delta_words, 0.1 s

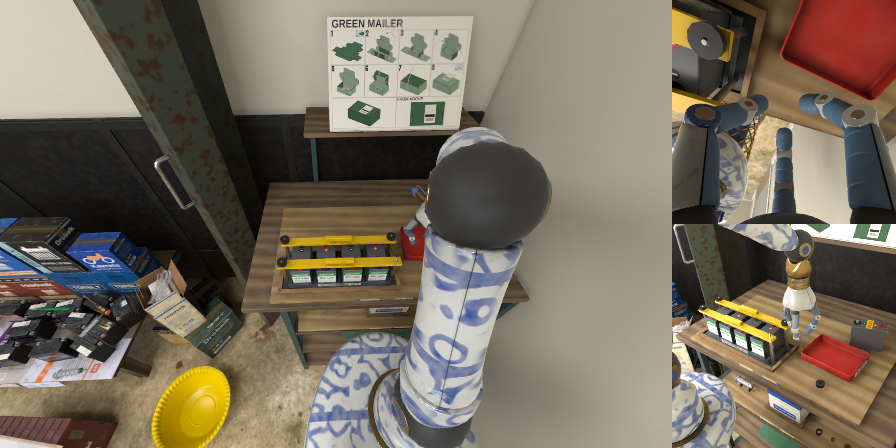R 250 546 428, -1 100 -1, 99 1 -12, 36, tips 0 -26 146, 22 12 146, -23 14 147. Base. Camera 1549, 0 74 67, 100 0 0

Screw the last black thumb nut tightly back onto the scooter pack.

R right 29 down 25 near 12 ccw 28 open 1t500499500i500500500m500500500
